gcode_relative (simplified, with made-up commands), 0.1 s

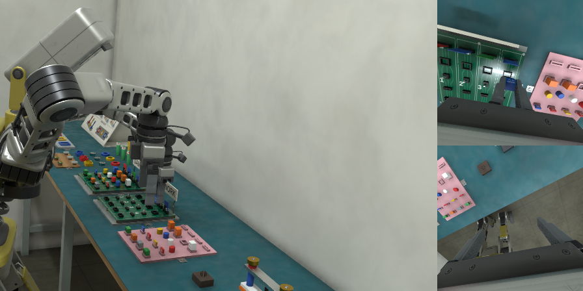R 322 -243 283, 0 0 -100, 0 -100 0, 110. L 446 268 76, 0 0 -100, 23 -97 0, 20. Base. Camera 133 -1406 695, 28 93 -24, 96 -26 12

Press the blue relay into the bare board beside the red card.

T2 G91 G1 X-7.6 Y28.3 Z-0.1 A0.0 B0.0 C0.0 S0.0
